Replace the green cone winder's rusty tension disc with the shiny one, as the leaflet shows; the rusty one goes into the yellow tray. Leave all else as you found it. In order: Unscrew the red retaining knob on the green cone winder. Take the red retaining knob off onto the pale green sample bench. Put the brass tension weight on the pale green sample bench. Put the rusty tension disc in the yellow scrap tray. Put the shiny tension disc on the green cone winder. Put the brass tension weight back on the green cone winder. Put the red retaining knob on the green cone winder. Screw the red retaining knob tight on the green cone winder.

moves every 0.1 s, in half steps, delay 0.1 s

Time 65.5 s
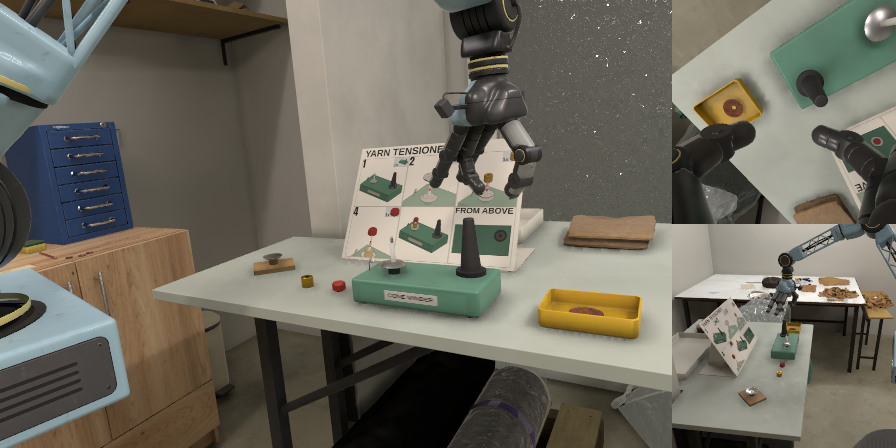C511 R563531448500600500464500593057t500459664i530623658m500539667r470624657e489415371

R419502570500518500500e472486530
R417502569500516500500
R418502571502516501500
R418504571502518501500
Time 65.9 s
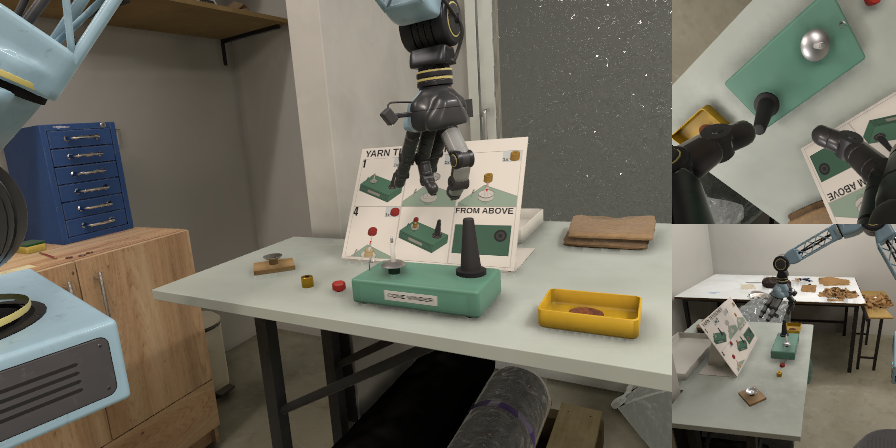C511 R545532463501600500477500597057t500459664i530623658m500539667r470624657e482412379

R417506569502518501500
R419508570502516501500
R419510570500516500500
R419514570499518502500
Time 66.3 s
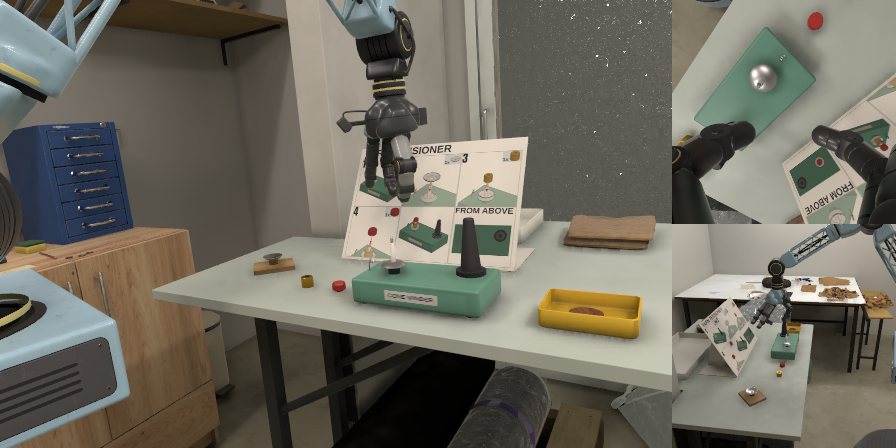C511 R527534478501600500490500600057t500459664i530623658m500539667r470624657e476411389

R419516570502518501500
R420518568502516501500
R420518568502516501500e484508546
R419518570500518500500e483510548
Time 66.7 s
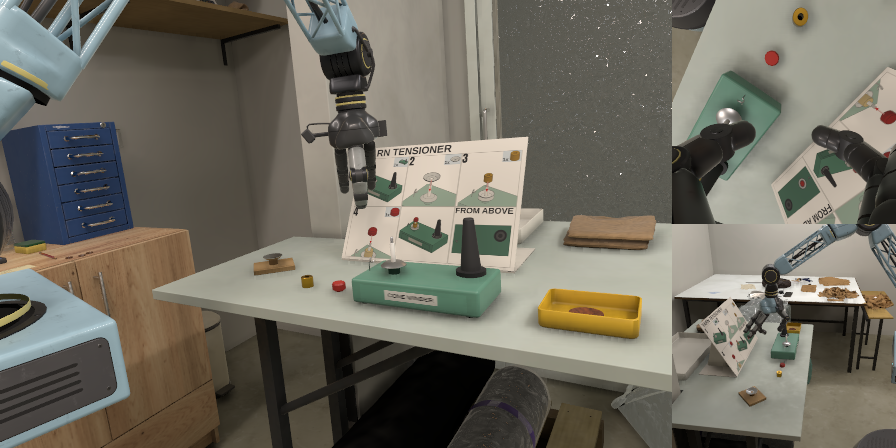C511 R511537491500600500502500600057t500459664i530623658m500539667r470624657e473412397

R419518570500518500500
R419518570502516501500
R419518570502516501500
R420518568500518500500
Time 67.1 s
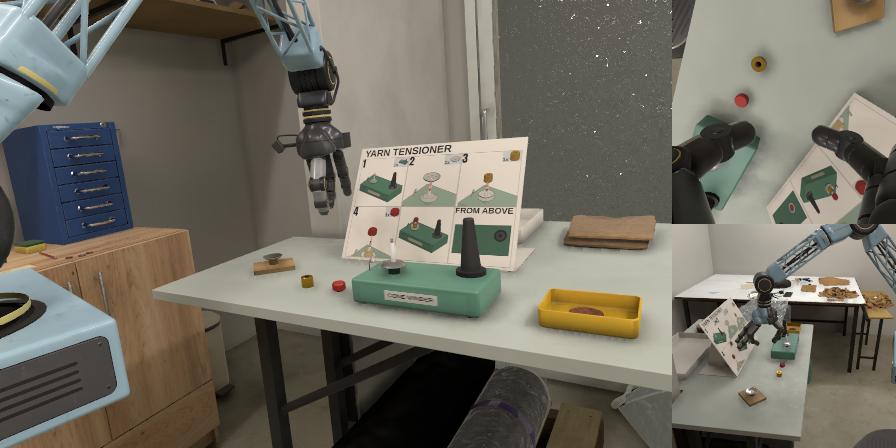C511 R494541507500600500516500599057t500459664i530623658m500539667r470624657e468415408

R420522568500516500500
R420524568503514499500
R421532566503512499500
R423536565502510501500
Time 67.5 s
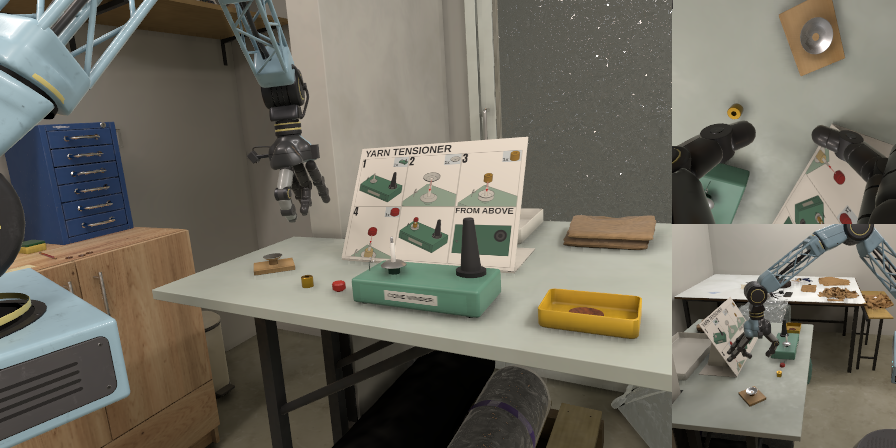C511 R474547524500600500529500596057t500459664i530623658m500539667r470624657e460421424

R431544560500506500500e484538555
R439546553
R450540541
R463530530
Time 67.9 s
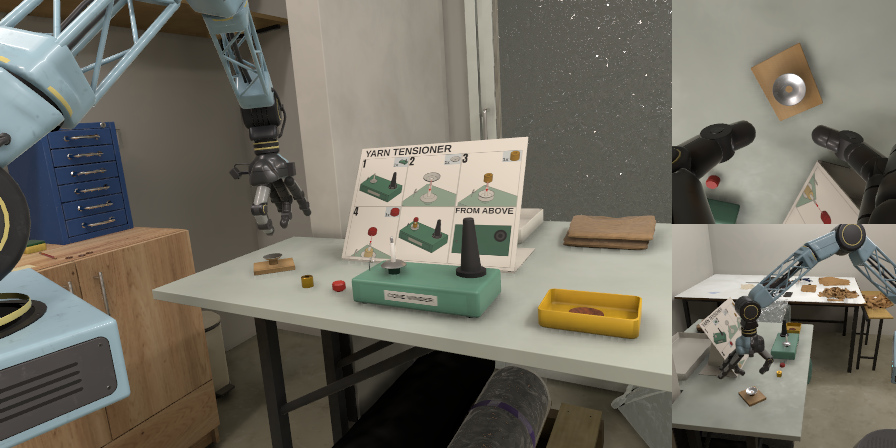C511 R462556534500600499532501595057t500459664i530623658m500539667r470624657e457427434

R481516515
hold
hold
R500498500502500501500
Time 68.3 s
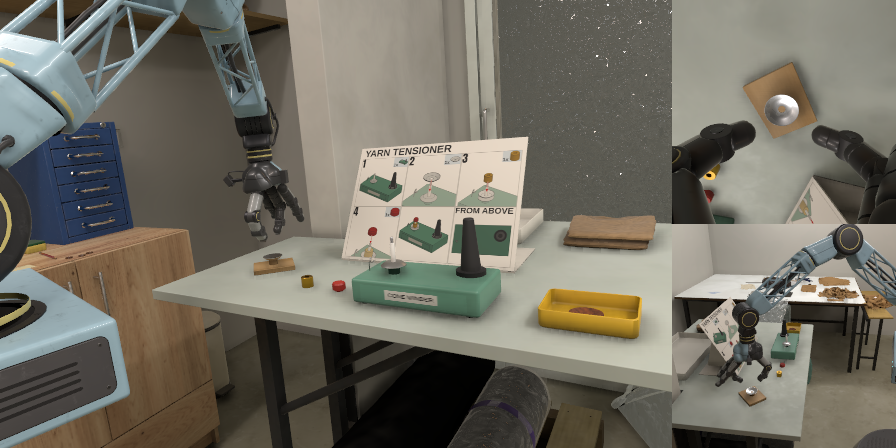C511 R458559537501600499531500595057t500459664i530623658m500539667r470624657e455431438

R500504500
R501518498
R500536496
R497546496
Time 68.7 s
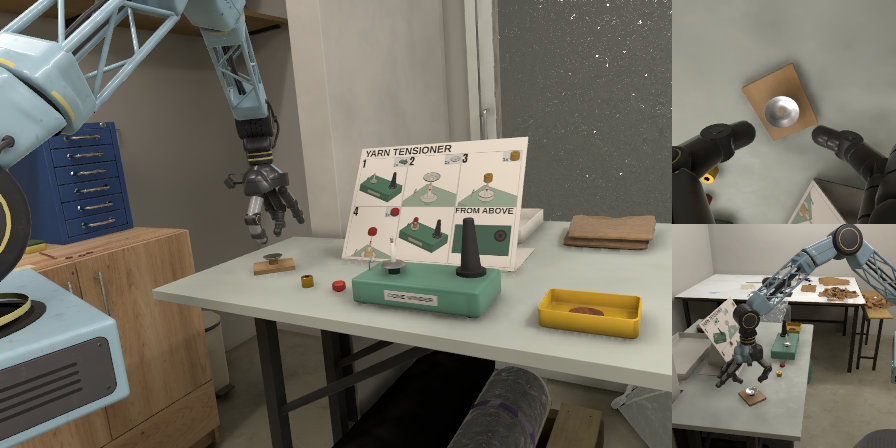C511 R458563537500600500531500595057t500459664i530623658m500539667r470624657e456432439

R499548497
R501540498
R500532500
R498518499
